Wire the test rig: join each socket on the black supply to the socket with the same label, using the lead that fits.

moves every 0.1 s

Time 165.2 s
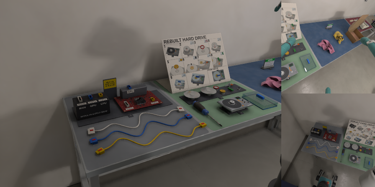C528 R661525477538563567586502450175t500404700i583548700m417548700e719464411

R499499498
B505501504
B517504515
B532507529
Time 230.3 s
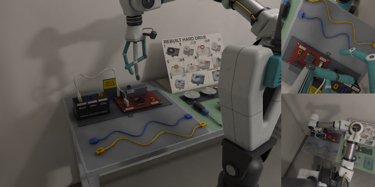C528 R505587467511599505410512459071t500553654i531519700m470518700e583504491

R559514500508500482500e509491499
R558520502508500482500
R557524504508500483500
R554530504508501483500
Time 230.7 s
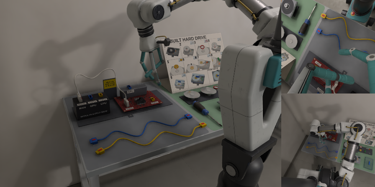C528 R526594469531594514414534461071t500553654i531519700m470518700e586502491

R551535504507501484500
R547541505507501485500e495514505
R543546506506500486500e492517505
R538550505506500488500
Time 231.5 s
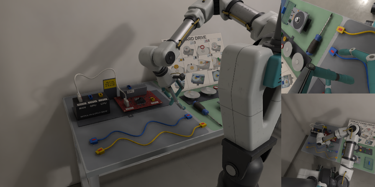C528 R553625474554581524426559467071t500553654i531519700m470518700e581516495

R511535502
R506523501
R503511500
hold
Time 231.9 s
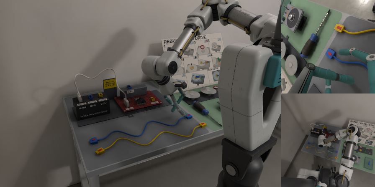C528 R555633474554581524426559467071t500553654i531519700m470518700e581522496

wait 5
R499499499
hold
hold
hold
Ri494496500m505496500
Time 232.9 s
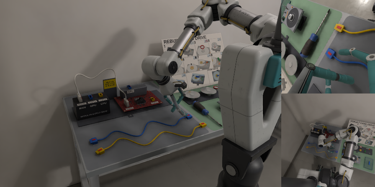C528 R555633474554581524426559467070t500553654i531518700m470518700e581522496

hold
Ri495497499
hold
Rm501500500
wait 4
R505506501
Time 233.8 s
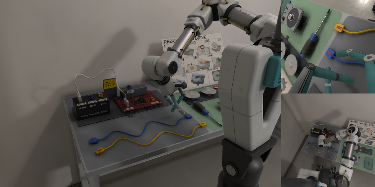C528 R555633474554581524426559467061t500553654i525514699m475514700e581522496

R510514503e505507504
R514519505e508509506
R514520505e508510506
R512517505
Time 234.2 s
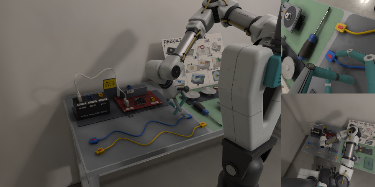C528 R559639476554581524426559467061t500553654i525514699m475514700e583525498

R510514503
R506508502
R504504500
hold
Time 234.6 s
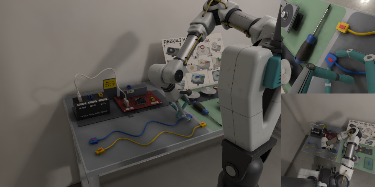C528 R562643477554581524426559467061t500553654i525514699m475514700e584527499

hold
hold
Ri492495501m508495500
hold
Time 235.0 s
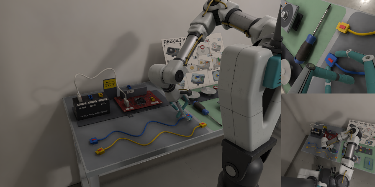C528 R562643477554581524426559467054t500553654i521512700m479512700e584527499

Ri492495500m508496500
Ri494497499m507497500
Ri491496498m510496499
Ri488496497m513495497
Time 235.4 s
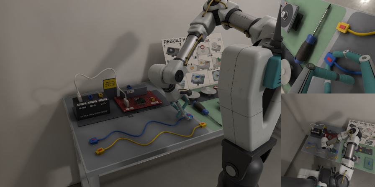C528 R562643477554581524426559467050t500553654i519508700m482508701e584527499

Ri485497496m514497496
Ri484499496m514499496
Ri483501496m515501496
hold
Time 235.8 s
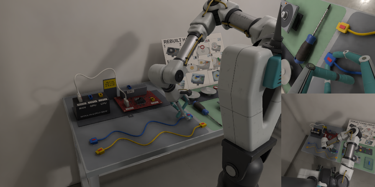C528 R562643477554581524426559467050t500553654i518510700m482509701e584527499

hold
hold
R495485506
R490472514500500501500
R482462522499500504500
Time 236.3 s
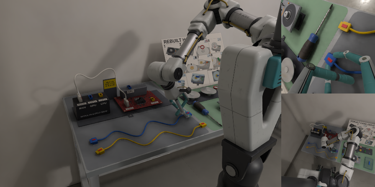C528 R561639479553581524426558467050t500553654i518511701m481510701e586525499

R478461525497500509500
R474463528494500515500
R473467530491500521500e555484509
R471470531488500526500e567490510
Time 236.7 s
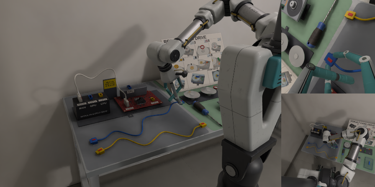C528 R552628489540590518418544464050t500553654i518511701m481510701e599517501

R469473532487500531500e572500509
R468476532486499534500e577512508
R468479533485499536500e574521505
R468483532485499536500e568527502
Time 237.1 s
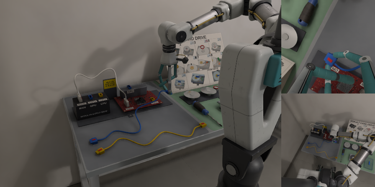C528 R538620499503600502409504459050t500553654i518511701m481510701e623519503

R467486532485500537500e558533500
R466489531485500537500e548535500
R465491531485500537500
R463494530485499536500
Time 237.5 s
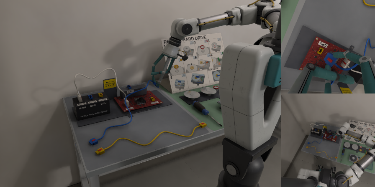C528 R524616509461591484417458463050t500553654i518511701m481510701e640530503

R461497530485499536500
R459500529487500533500
R458503527488501530500
R458506523490501525500e477546503
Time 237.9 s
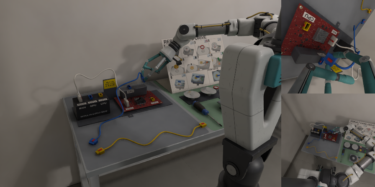C528 R508614519430565470441424472050t500553654i518511701m481510701e641546504

R458510520492500521500e469544502
R461512514495500514500
R466513508498500507500
R478509503
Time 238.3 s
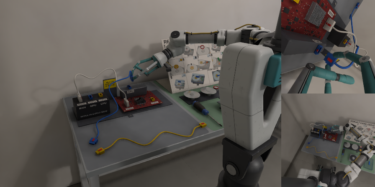C528 R494617525420549466456413478050t500553654i518511701m481510701e630558505

hold
hold
hold
hold
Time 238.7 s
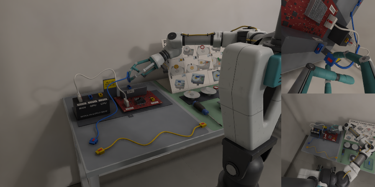C528 R491618525419548466457413478050t500553654i518511701m481510701e627559505

R498502497502501495500
R497506496504501489500
R496509495505501487500
R496510495504501488500
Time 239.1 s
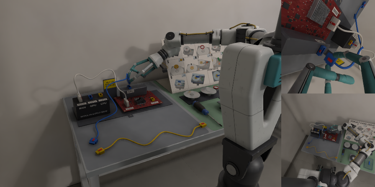C528 R491621525424557468449418476050t500553654i518511701m481510701e625555506

R498509496503501492500
R499507498
R500505499e496500500
R500504498e497501500
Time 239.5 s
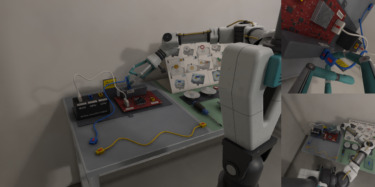C528 R491624524428562470443422474051t500553654i518511701m481510701e622553506

R500503498
R500503498
hold
hold
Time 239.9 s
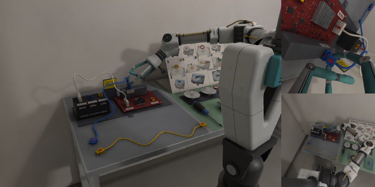C528 R491625524428562470443422474052t500553654i518512701m482512701e622553506

hold
R499498499
R499494499
R499489498
R500486498
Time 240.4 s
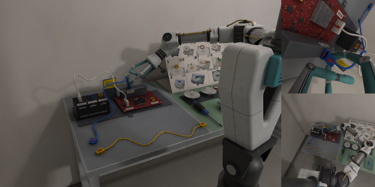C528 R491623524428563470443422475051t500553654i517512701m481512701e622552506

R500488498
hold
hold
hold
R500502498500500499500
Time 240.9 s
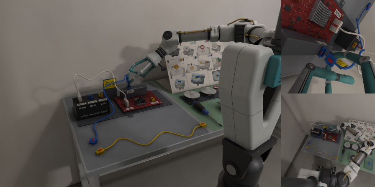C528 R491621524428563470443422474051t500553654i517512701m481512701e623551506

R500506498
R500509498499500499500
R500508498
R500505499
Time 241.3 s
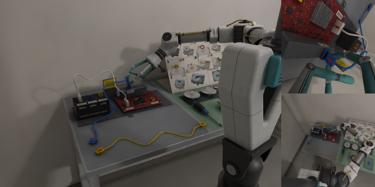C528 R491624524429563470442422475051t500553654i517512701m481512701e622552506

R500503499
R500503499
R500503498
R500503498
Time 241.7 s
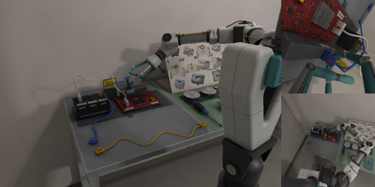C528 R491625524428563470442422475052t500553654i517512701m481512701e622553506

hold
hold
hold
Rt500490511m506493497
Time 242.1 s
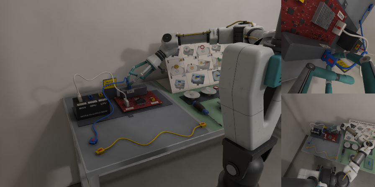C528 R491625524428563470442422475052t500553655i517512701m481513701e622553506

Rm508490497
Rt500490511m510489496
Rt500489510i489497497m512490496
Rt500489510i492497498m514494496
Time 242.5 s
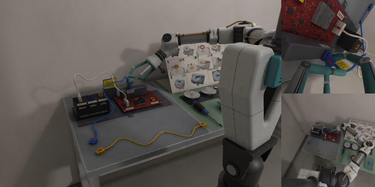C528 R491625524428563470443422475040t500537672i515513700m478508701e622553506

Rt500488510i494497498m516498496
Rt500488509i494497498m518501496
hold
hold
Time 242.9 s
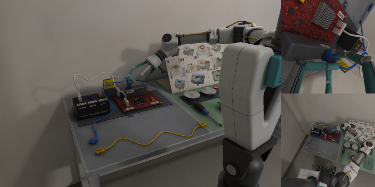C528 R491625524428563470442422475032t500523682i519513700m482513700e622554506

hold
hold
hold
Rt500497504i492498498m504491498
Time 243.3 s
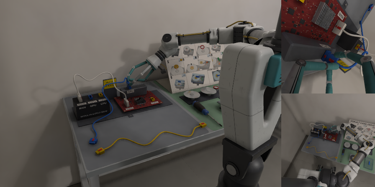C528 R491626524428563470442422475032t500523683i519513700m482514700e622554506

R500500498501500498500i493498498m506487497
R500499498504500492500i495498499m509484496e490484502
R501497498507500485500t500499501m513485494
R502496499509500480500m518487493
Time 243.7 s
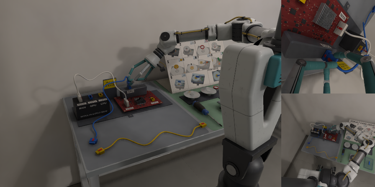C528 R491625525435571473435429472028t500519687i518512700m481506700e619549506

R503496499509500479500i497498499m520490493
R503498499507500484500
hold
hold
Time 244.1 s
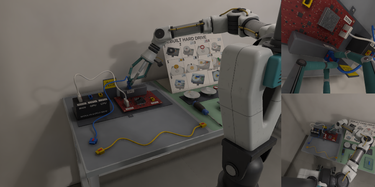C528 R492625525447582478425443467025t500520686i519513700m486503698e613540506

Rm500507501
hold
R501500500t500496502m489509504
Rt500495503i498498499m495503501
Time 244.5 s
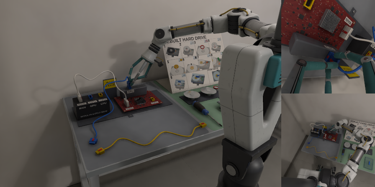C528 R493625525448582478425443467026t500521686i518513700m487507699e613539506

Rt500493504m493504501
Rt500492505m491505502
hold
hold
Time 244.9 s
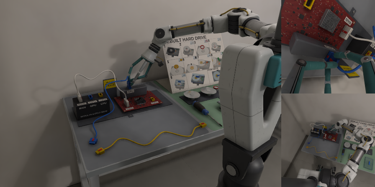C528 R493625525447582478425443467031t500520687i518512699m479511701e613539506

Rt500499500m505498499
hold
R500503499t500499501
R500503499t500498502m508497498
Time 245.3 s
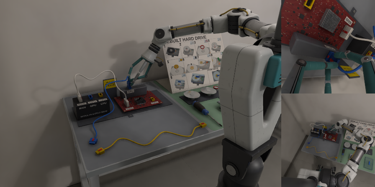C528 R493625525447582478425443467030t500521686i519513699m482510700e613539506

R500505498t500496504m510496498
R500506499t500494505m511496498e496502500
R501508498
R501509498
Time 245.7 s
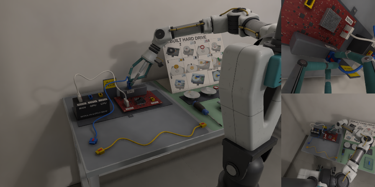C528 R493626526447582479425443467030t500522686i520514700m485508700e612539506

R501510498t500495502m500501499
R501511498t500491503i497497499m500501498
R501511498t500487505i497497499m500501498
R500511498t500482508
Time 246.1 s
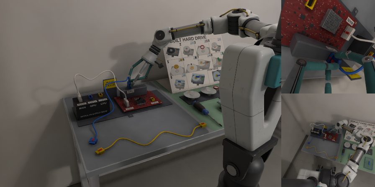C528 R493627525447582478425442467031t500523682i519514699m483510699e612540506

Rt500478512m503500499
R500510499t500480512m504499501
R500508498
Rt500497506m502501502
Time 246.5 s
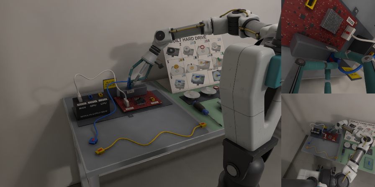C528 R493627525446582478425442467029t500521684i520513699m484508700e612541506

Rt500499505
Rt500498506m503502500
Rt500491509m504499499
Rt500483511m504496498
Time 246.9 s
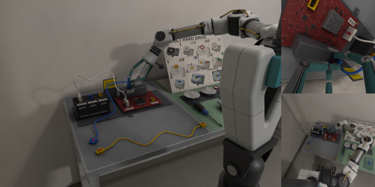C528 R494628526446582478425442467032t500527685i517512699m484512701e613541506

Rt500478511m505493496
R498505497t500480509m505491495
R498503497t500481508m500498499
R499500497t500481508i499500499m497503502
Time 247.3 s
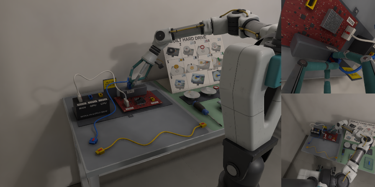C528 R493627525447582478425442467024t500523685i517509698m488505697e612541506

R499498497t500479510i499500499m496505503
R500497498t500478511
Rt500478511i498501500m498503502
Rt500481510i498500499m497507502
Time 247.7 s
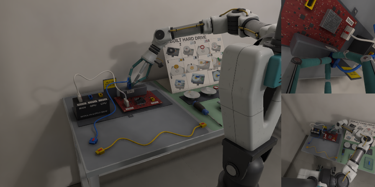C528 R493627525448582478425443467011t500500696i517509698m485508700e612540506

Rt500507497m498504501
Rt500517492m498504501
Rt500516492m498504501
Rt500509496i508506503m489508501
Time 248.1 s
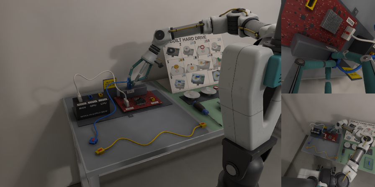C528 R493627525448583478424444467021t500516689i516508697m485509700e612540506

Rt500522485i510507503m486510500
Rt500522484m486509499
Rm496501499
Rm502497500
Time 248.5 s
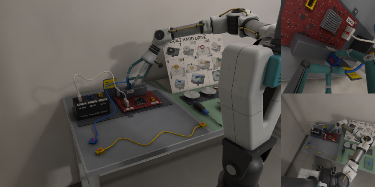C528 R493627525448582478424443467053t500536674i525514699m471518699e612540506

Rm504496500
Rm503498500
Rm502499500
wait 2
R507484499
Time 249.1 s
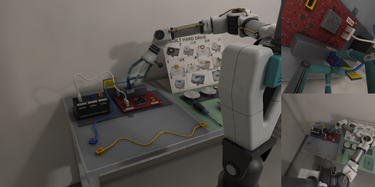C528 R493627525448582478424443467050t500536674i525514700m475514699e612540506

R515469500e517485500
R524453496e528476499
R528447488499501499500e534471497
R527449477495506497500
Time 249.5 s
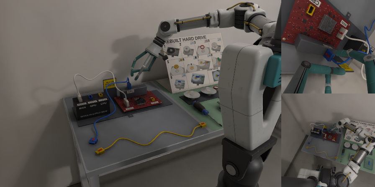C528 R500614524447582479424443467051t500538673i525514700m475514699e621532506

R524455468491511494500
R521463458486515491500
R518469450483519488500e516475493
R514476443480523486500e509474493
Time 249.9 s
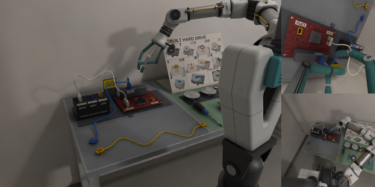C528 R508600512451584476416447488051t500538673i525514700m475514699e630523504

R509481439478526484500e502474493
R502487438477527483500e493476494
R494491440477528482500e482478495
R486496443478528481500e472478495
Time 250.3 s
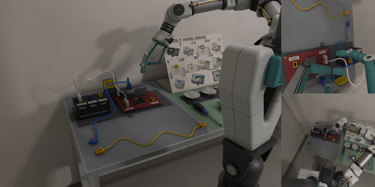C528 R510595491458585468410466528051t500538673i525514700m475514699e628513501

R480499446479529480500e463479494
R474503450480529479500e455481493
R469505453481529479500e449485492
R464507457482529478500e444489490
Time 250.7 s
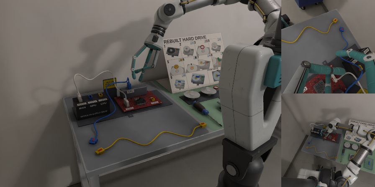C528 R502596473466585460422498562051t500538673i525514700m475514699e613505498

R461510460483529478500e443501492
R459513462484529477500e443509492
R457515463484529477500e441520493
R455519463485529476500e441528492
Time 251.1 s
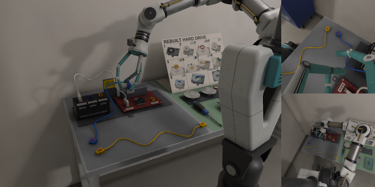C528 R488600460475585453451531582051t500538673i525514700m475514699e592506495

R453524464486528475500e442536490
R454529465488527476500e440538486
R455534467489525477500e443543483
R459537471491522480500
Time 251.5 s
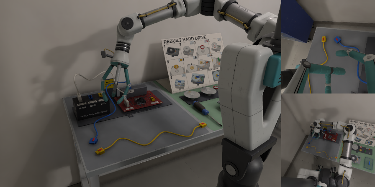C528 R473610448483583447490553585051t500538673i525514700m475514699e571519491

R463541475493519483500
R467542479495514488500
R472542482497509492500
R477539486
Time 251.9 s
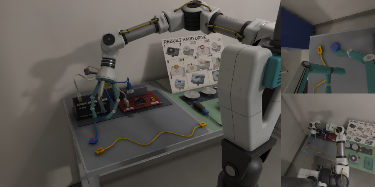C528 R461624440488581443515559580051t500538673i525514700m475514699e556532483

R482534490
R489522493
R495511496
hold
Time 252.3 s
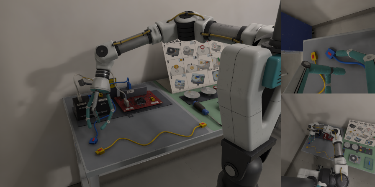C528 R456633437488581443517559579051t500538673i525514700m475514699e551540479

hold
hold
hold
Rt500511489
R500499499
